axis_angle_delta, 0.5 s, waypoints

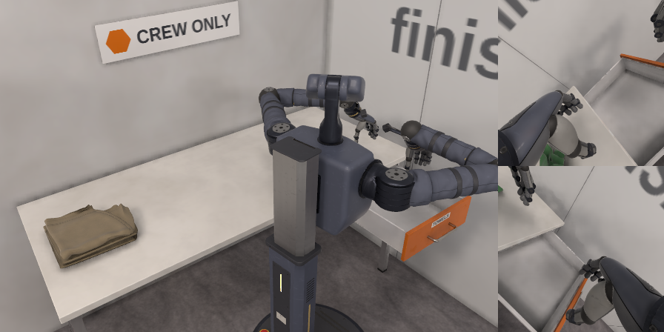R 472 -77 992, 0 1 -100, 100 8 0, 72, tips 15 3 124, 21 90 125, 4 91 125, -13 91 122, -27 89 109. L 537 184 994, 0 0 -100, -94 34 0, 72, tips 15 -3 125, 21 -91 125, 4 -91 125, -13 -91 122, -28 -93 108. Base. Camera -927 -742 1877, 56 65 -51, 74 -67 -4

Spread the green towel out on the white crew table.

right position: 0.0 0.1 0.0; rotation: -0.96 0.25 -0.11 0.1; gripper: 7.3; thumb: 0.0 0.0 0.0; index: 0.0 0.0 0.0; middle: 0.0 0.0 0.0; ring: 0.0 0.0 0.0; little: -0.1 0.3 -0.1
left position: 0.0 0.2 0.0; rotation: -0.98 0.17 0.11 0.1; gripper: 7.3; thumb: 0.0 0.0 0.0; index: 0.0 0.0 0.0; middle: 0.0 0.0 0.0; ring: 0.0 0.0 0.0; little: 0.0 0.0 0.0
base: 5.0 0.6 15.2
